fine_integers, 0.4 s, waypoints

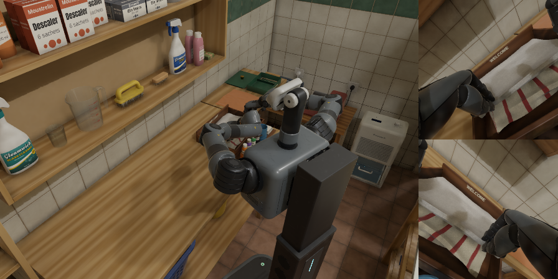R 651 -398 895, 10 3 -99, 93 34 11, 0, tips 14 35 124, 24 51 125, 6 52 125, -14 43 56. L 573 -195 893, 10 4 -99, -93 -35 -11, 0, tips 15 -37 124, 24 -52 125, 6 -53 125, -13 -47 121. Base. Camera -469 705 1969, 63 -46 -62, -59 -81 0
65137,-39778,89530,17594,25230,1327,2,1433,3508,12439,2378,5070,12502,560,5248,12486,-1356,4280,5620,57326,-19509,89346,-25035,17376,-934,0,1539,-3723,12443,2389,-5195,12538,560,-5316,12516,-1257,-4710,12089,0,0,0

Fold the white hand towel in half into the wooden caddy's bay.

63083,-40628,87474,17787,25504,736,0,1922,5970,11528,2290,3803,12040,560,4256,11946,-1343,4266,5638,55325,-20199,87327,-25292,17594,-497,0,1923,-6200,11485,2297,-3790,11962,560,-4624,12159,-1220,-4701,12084,0,0,-2
